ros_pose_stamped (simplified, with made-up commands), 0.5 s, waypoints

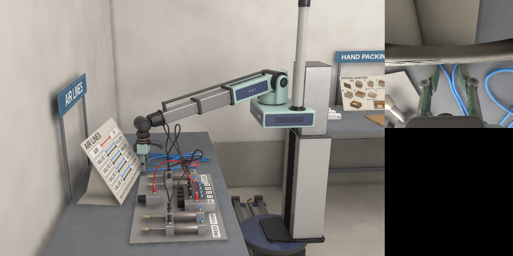R 772 347 838, 0 0 -100, -17 -99 0, 36. Base. Camera 632 2211 1591, -5 -96 -28, -100 6 -1
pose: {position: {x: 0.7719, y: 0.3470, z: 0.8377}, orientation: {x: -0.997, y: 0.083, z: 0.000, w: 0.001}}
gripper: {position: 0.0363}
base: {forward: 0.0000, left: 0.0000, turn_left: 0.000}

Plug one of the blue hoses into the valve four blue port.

pose: {position: {x: 0.8026, y: 0.3559, z: 0.8368}, orientation: {x: -1.000, y: -0.001, z: 0.001, w: 0.002}}
gripper: {position: 0.0277}
base: {forward: 0.0000, left: 0.0002, turn_left: 0.000}
